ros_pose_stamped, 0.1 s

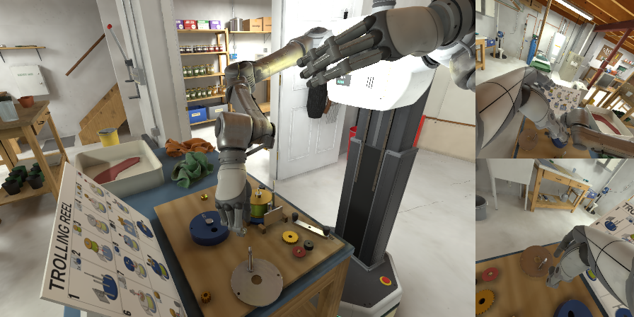R 669 193 130, -15 10 -98, 67 74 -2, 12, tips 16 30 122, 18 71 124, 7 47 80, -11 43 71. L 538 255 468, 34 -78 -52, -94 -34 -11, 104, tips 9 10 133, 25 -112 135, 6 -113 135, -11 -113 131. Base. Camera 852 558 498, -39 -82 -43, -89 44 -4
right_pose: {position: {x: 0.6688, y: 0.1931, z: 0.1299}, orientation: {x: -0.359, y: -0.929, z: -0.021, w: 0.087}}
right_gripper: {position: 0.0124}
right_thumb: {thumb_x: 0.0163, thumb_y: 0.0304, thumb_z: 0.1223}
right_index: {index_x: 0.0181, index_y: 0.0710, index_z: 0.1241}
right_middle: {middle_x: 0.0071, middle_y: 0.0471, middle_z: 0.0797}
right_ring: {ring_x: -0.0109, ring_y: 0.0432, ring_z: 0.0715}
left_pose: {position: {x: 0.5381, y: 0.2555, z: 0.4680}, orientation: {x: 0.698, y: -0.523, z: 0.426, w: 0.242}}
left_gripper: {position: 0.1037}
left_thumb: {thumb_x: 0.0088, thumb_y: 0.0099, thumb_z: 0.1331}
left_index: {index_x: 0.0249, index_y: -0.1125, index_z: 0.1348}
left_middle: {middle_x: 0.0065, middle_y: -0.1125, middle_z: 0.1353}
left_ring: {ring_x: -0.0114, ring_y: -0.1132, ring_z: 0.1313}
base: {forward: 0.0000, left: 0.0000, turn_left: 0.000}

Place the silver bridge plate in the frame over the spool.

right_pose: {position: {x: 0.6757, y: 0.1964, z: 0.1228}, orientation: {x: -0.293, y: -0.952, z: -0.018, w: 0.085}}
right_thumb: {thumb_x: 0.0165, thumb_y: 0.0310, thumb_z: 0.1223}
right_index: {index_x: 0.0181, index_y: 0.0711, index_z: 0.1241}
right_middle: {middle_x: 0.0071, middle_y: 0.0470, middle_z: 0.0796}
right_ring: {ring_x: -0.0110, ring_y: 0.0431, ring_z: 0.0711}
left_pose: {position: {x: 0.5379, y: 0.2553, z: 0.4681}, orientation: {x: 0.698, y: -0.523, z: 0.426, w: 0.242}}
